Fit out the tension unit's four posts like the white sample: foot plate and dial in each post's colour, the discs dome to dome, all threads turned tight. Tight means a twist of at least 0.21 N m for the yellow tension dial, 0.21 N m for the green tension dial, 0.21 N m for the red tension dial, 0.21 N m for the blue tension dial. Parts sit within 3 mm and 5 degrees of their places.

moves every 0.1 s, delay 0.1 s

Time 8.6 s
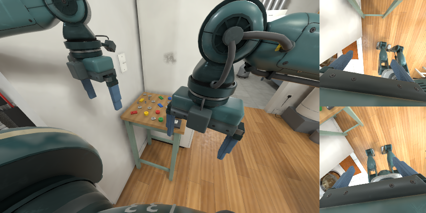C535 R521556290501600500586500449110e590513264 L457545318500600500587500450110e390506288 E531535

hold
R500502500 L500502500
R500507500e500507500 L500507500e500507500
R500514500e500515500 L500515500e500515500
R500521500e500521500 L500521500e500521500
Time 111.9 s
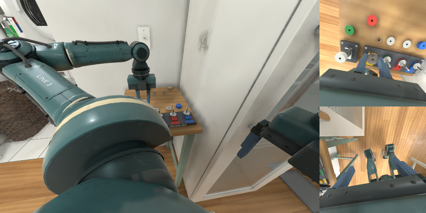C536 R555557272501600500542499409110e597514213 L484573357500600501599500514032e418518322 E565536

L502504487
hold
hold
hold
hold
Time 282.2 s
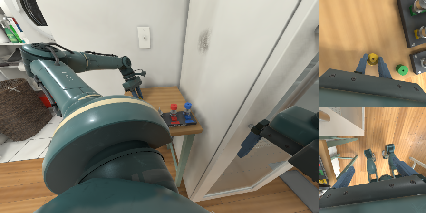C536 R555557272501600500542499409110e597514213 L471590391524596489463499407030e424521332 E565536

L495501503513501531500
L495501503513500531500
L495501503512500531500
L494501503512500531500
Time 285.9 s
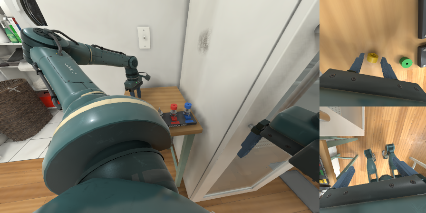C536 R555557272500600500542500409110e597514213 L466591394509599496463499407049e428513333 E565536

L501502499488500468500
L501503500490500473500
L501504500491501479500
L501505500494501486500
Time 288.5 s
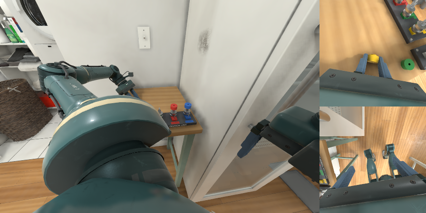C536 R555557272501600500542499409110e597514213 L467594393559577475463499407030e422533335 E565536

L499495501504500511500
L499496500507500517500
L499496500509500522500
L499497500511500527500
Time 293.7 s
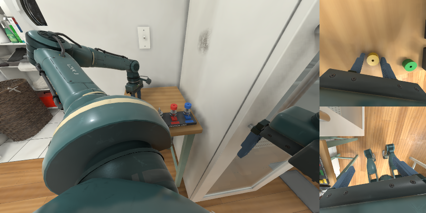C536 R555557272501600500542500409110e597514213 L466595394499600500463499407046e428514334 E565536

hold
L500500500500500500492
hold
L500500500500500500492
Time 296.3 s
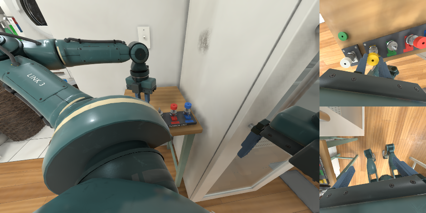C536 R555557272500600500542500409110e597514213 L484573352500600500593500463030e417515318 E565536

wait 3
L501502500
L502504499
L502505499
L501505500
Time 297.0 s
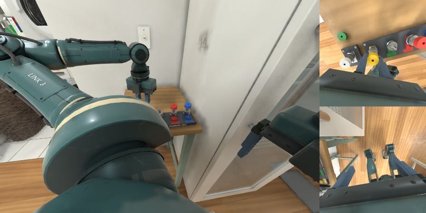C536 R555557272501600500542500409110e597514213 L484573352500600499593500463030e417515318 E565536

L500504500
L500504500
L500504500
L500504500
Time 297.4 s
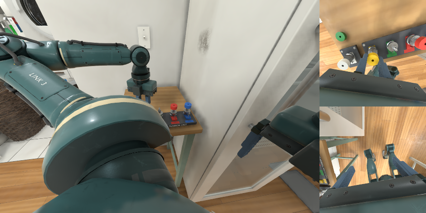C536 R555557272501600500542500409110e597514213 L484575352500600500593500463030e417515318 E565536

hold
L500501500
hold
hold
L500503500
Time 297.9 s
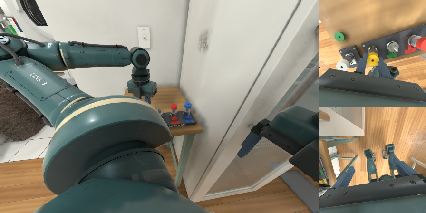C536 R555557272501600500542500409110e597514213 L484576352500600499593500463030e417515319 E565536

L500505500
L500504500
hold
hold
L500502500500523500500
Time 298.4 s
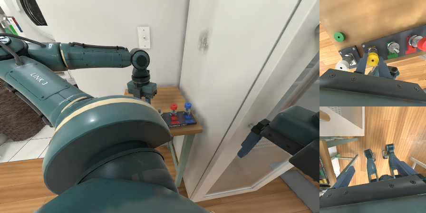C536 R555557272501600500542500409110e597514213 L484577352500600500593500463030e417515319 E565536

L500502500500547500500
L500502500500557500500
L500502500500558500500
L500502500500559500500e496518505
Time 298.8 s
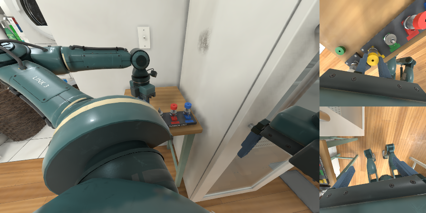C536 R555557272501600500542500409110e597514213 L484577352500600500563500422030e416519320 E565536

L500502500500559500500
L500502500500559500500
L500502500500558500500
L500502500500558500500
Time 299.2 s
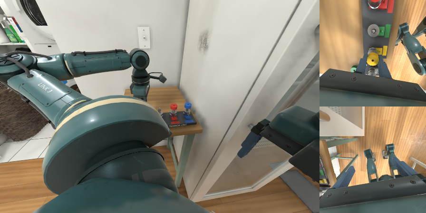C536 R555557272501600500542500409110e597514213 L484578352500600500484500401030e416525322 E565536

L500502500500559500500e499514504
L500502500500559500500
L500502500500558500500
L500502500500558500500e501512504
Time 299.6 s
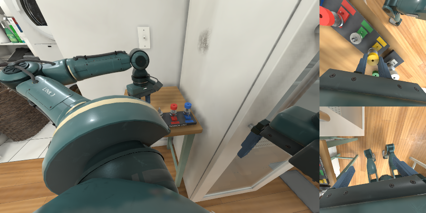C536 R555557272501600500542500409110e597514213 L484578352500600500416500445030e415530323 E565536

L500502500500559500500
L500502500500559500500
L500502500500559500500
L500502500500559500500e499511502
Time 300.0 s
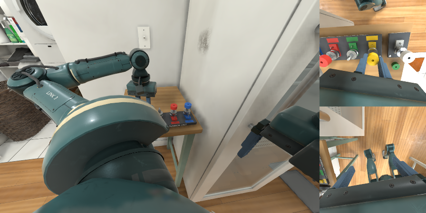C536 R555557272500600500542500409110e597514213 L484577352500600500403500525030e415534325 E565536

L500502499500555500500
L499502500500536500500
hold
hold
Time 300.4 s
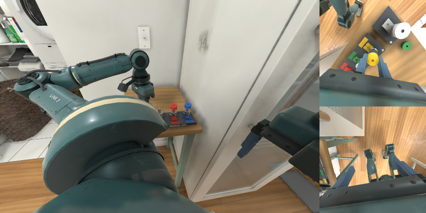C536 R555557272501600500542500409110e597514213 L485578352500600500443500582030e416538326 E565536

hold
L500502500500500500512
hold
hold
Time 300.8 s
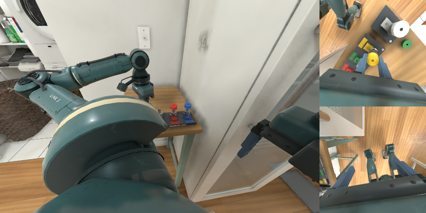C536 R554557272501600500542500409110e597514213 L484578352500600500444500583035e416538326 E565536

hold
L500500499500488500500
L499500500500466500500e499497498
L499500500500450500500
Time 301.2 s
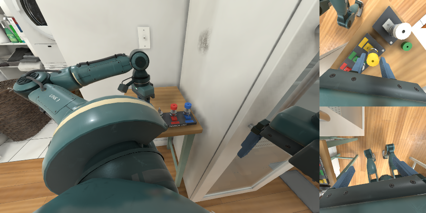C536 R555557272501600500542500409110e597514213 L484578352500600500435500576042e415537325 E565536

L500500500500444500500
L500500500500443500500e500492498
L500500500500442500500
L500500500500442500500
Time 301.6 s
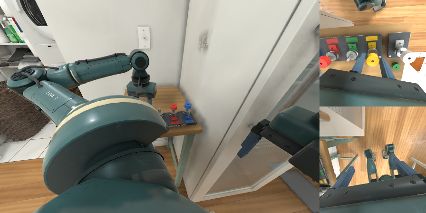C536 R555557272501600500542500409110e597514213 L484578352500600500400500506042e415534324 E565536

L500500500500442500500e500490497
L500500500500443500500
L500500500500443500500
L500500500499443500500e501488497
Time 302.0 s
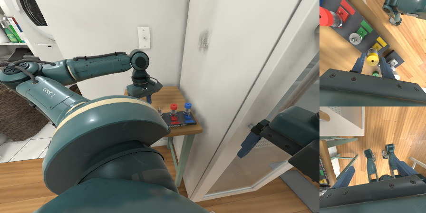C536 R555557272501600500542499409110e597514213 L484578352500600500429500430042e415530323 E565536

L500500500500442500500
L500500500500442500500e501490497
L501500500500443500500
L500500500500443500500
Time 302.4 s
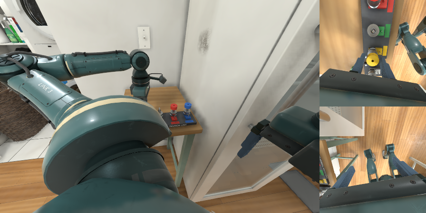C536 R555557272501600500542500409110e597514213 L484578352500600500503500400042e416525322 E565536

L500500500500442500500e501487495
L500500500500443500500
L500500500500443500500
L500500500500442500500
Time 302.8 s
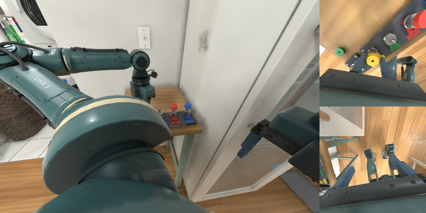C536 R555557272501600500542499409110e597514213 L484578352500600500575500434042e416519320 E565536

L500500500500442500500e503486495
L500500500500443500500
L500500500500443500500e501495498
L500500500500443500500e500498499
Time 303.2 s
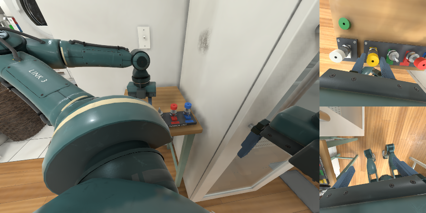C536 R555557272501600500542499409110e597514213 L484578352499600500599501512042e418513318 E565536

L501500500500442499500e500499499
L500500500500442500500e500499499
L500500500500443500500
L500500500500443500500e504488496
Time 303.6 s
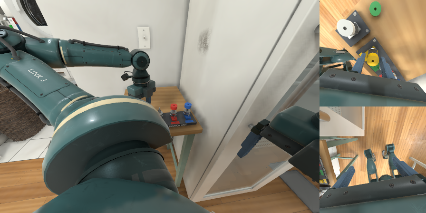C536 R555557272501600500542500409110e597514213 L484578352500600499558501581042e418512318 E565536

L500500500500443500500
L500500500500455500500
L500500500500477500500
hold
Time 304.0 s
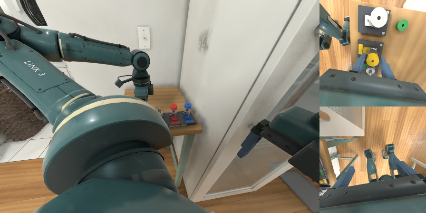C536 R555557272501600500542500409110e597514213 L484578352500600499492501600042e421506316 E565536

hold
L500500500500500500492
hold
L500500500500500500492
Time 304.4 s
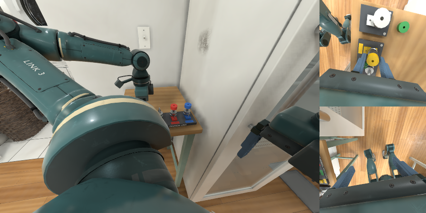C536 R555557272501600500542500409110e597514213 L484578352500600499490501599034e421505316 E565536

L500500500500501500492
hold
hold
L500500500500503500492
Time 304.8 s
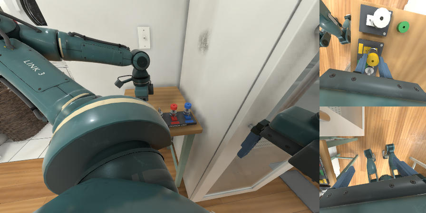C536 R555557272501600500542500409110e597514213 L484578352500600499491501600032e421505316 E565536

L500500500500523500500
L500500500500544500500
L500500500500555500500e492521507
L500500500500557500500
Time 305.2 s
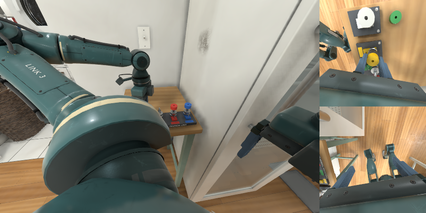C536 R555557272501600500542500409110e597514213 L484578352500600499532501595032e420508316 E565536

L500500500500557500500
L500500500500558500500
L500500500500558500500
L500500500500557500500e496519506
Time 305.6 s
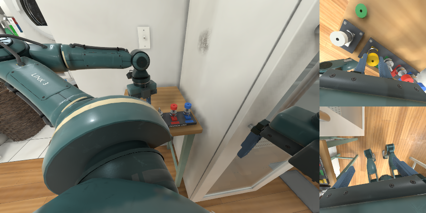C536 R555557272501600500542500409110e597514213 L484578352500600499591501541032e417516319 E565536

L500500500500557500500
L500500500500557499500
L500500500500558500500
L500500500500558500500
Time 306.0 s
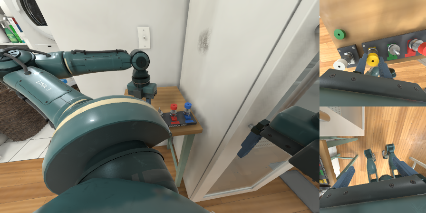C536 R555557272500600500542500409110e597514213 L484578352500600500592500461032e416523321 E565536

L500500500500557499500e498515503
L500500500500557500500
L500500500500558500500
L500501500500558500500
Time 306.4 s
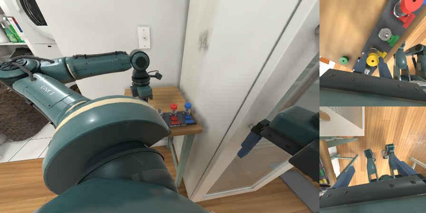C536 R555557272501600500542500409110e597514213 L484578352500600500533500406032e415528322 E565536

L500501500500557500500e500513504
L500501500500557500500
L500501500500558500500
L500501500500558500500e501509503
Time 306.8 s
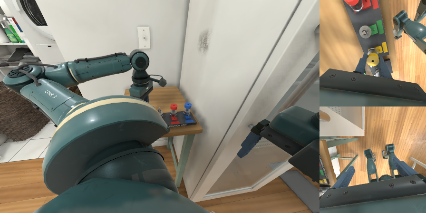C536 R555557272501600500542500409110e597514213 L484578352500600500453500411032e415533324 E565536

L500501500500558500500
L499501500500557500500e501512503
L499501500500557500500e500503500
L500501500500558500500
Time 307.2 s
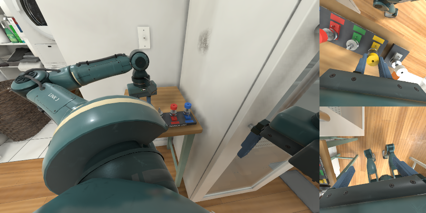C536 R555557272500600500542500409110e597514213 L484578352500600500403500475032e415536325 E565536

L500501500500557500500
L499501500500558500500
L499501500500557500500
L499501500500554500500
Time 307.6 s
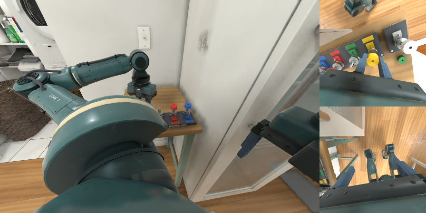C536 R555557272500600500542500409110e597514213 L484578352500600500416500554032e415537325 E565536

L499501500500534500500
L499501500500514500500
hold
hold
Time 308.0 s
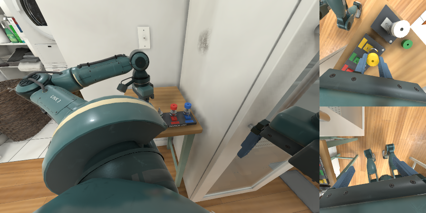C536 R555557272500600500542500409110e597514213 L484578352500600500445500584032e415539326 E565536

L499501500500499500510
hold
hold
hold
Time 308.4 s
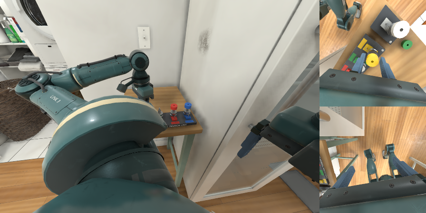C536 R555557272501600500542500409110e597514213 L484579352500600500445500583042e415539326 E565536

L500500500500496500500
L500500500500477500500
L500500500500456500500e499495498
L500499500500445500500
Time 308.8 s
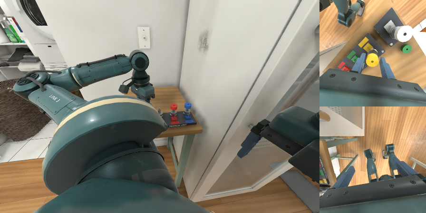C536 R555557272501600500542500409110e597514213 L484579352500600500428500569042e415538325 E565536

L500500500500443500500
L501500500500443500500e499493498
L500500500500442500500
L500500500500442500500
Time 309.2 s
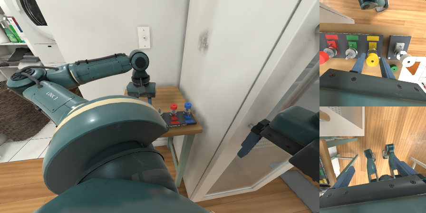C536 R555557272501600500542500409110e597514213 L484579352500600500400500495042e415534324 E565536

L500500500500442500500e501490498
L500500500500443500500
L500500500500443500500
L500500500499443500500e501489497
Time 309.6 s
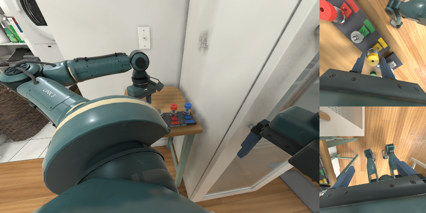C536 R555557272501600500542499409110e597514213 L484579352500600500436500423042e415531323 E565536

L501500500500443500500
L500500500500443500500
L500500500500443500500e501489497
L500500500500442500500
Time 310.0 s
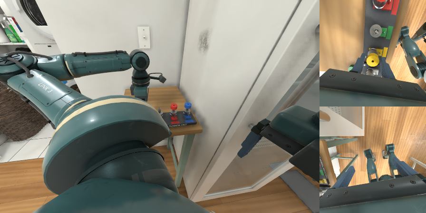C536 R555557272501600500542500409110e597514213 L484578352500600500513500401042e416525322 E565536

L500500500500442500500
L500499500500443500500e502487496
L500500500500443500500
L500500500500443500500
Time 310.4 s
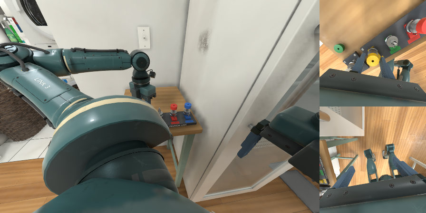C536 R555557272501600500542500409110e597514213 L484579352500600500582500443042e416520320 E565536

L500500500500443500500
L501500500500443499500e504486495
L500500500500443499500e503491496
L500500500500443500500e500499499
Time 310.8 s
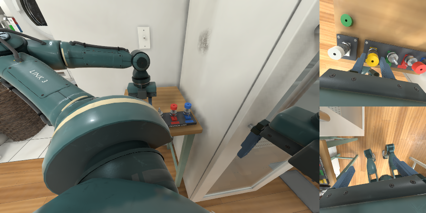C536 R555557272501600500542499409110e597514213 L484579352500600500598500522042e418513318 E565536

L500500500500443500500
L500500500500442500500e500501500
L500499500500442500500e500500500
L500500500500442500500
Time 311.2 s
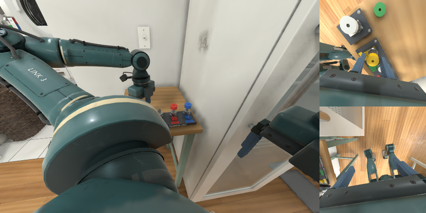C536 R555557272500600500542500409110e597514213 L484578352500600500550500587042e418512318 E565536

L500500500500447500500
L500500500500466500500
L500500500500486500500e501498500
hold
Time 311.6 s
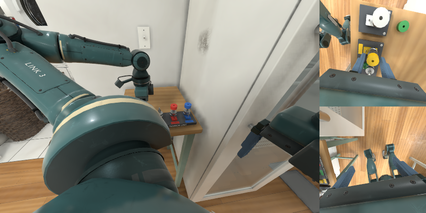C536 R555557272501600500542500409110e597514213 L484579352500600499491501600042e420507316 E565536

hold
L500500500500501500492
hold
L500500500500500500492
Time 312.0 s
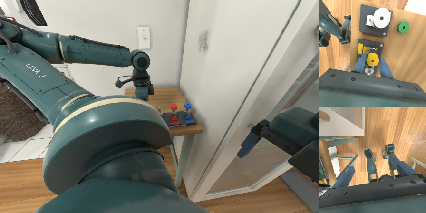C536 R555557272501600500542500409110e597514213 L484579352500600500490500600034e420508317 E565536

hold
L500500500500500500492
hold
L500500500500504500492
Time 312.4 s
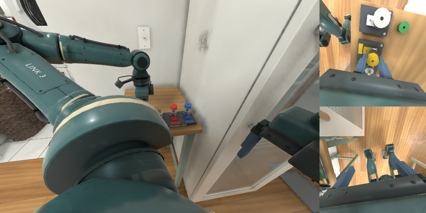C536 R555557272501600500542500409110e597514213 L484579352500600499490501600032e420508317 E565536

L500500500500523500500
L500500500500544500500
L500500500500555500500
L500500500500557500500e493519505
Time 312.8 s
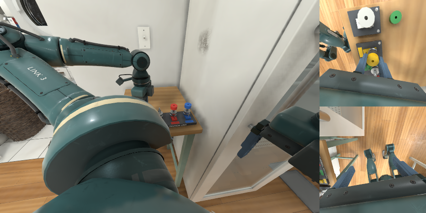C536 R555557272501600500542500409110e597514213 L484579352500600500531501595032e419511317 E565536

L500500500500558500500
L500501500500557500500
L500501500500557500500
L500501500500557500500e495517504
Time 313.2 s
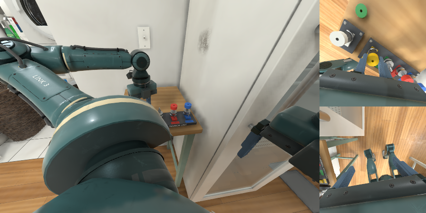C536 R555557272500600500542500409110e597514213 L484579352499600500591501541032e417517320 E565536

L500501500500558500500
L500501500500558500500
L500501500500557500500
L500501500500557500500e498515504
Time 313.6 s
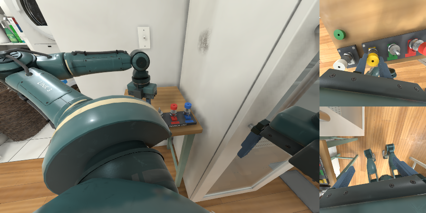C536 R555557272501600500542500409110e597514213 L484579352500600500592500461032e416523321 E565536

L500501500500558500500
L500501500499557500500
L500501500499557500500
L500501500500557500500e499513503
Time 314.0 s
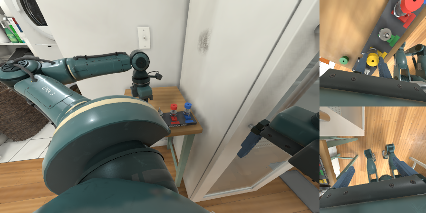C536 R555557272501600500542500409110e597514213 L484579352500600500533500406032e415529323 E565536

L500501500500558500500
L500501500500558500500
L500501500500558500500e499510502
L499501500500557500500
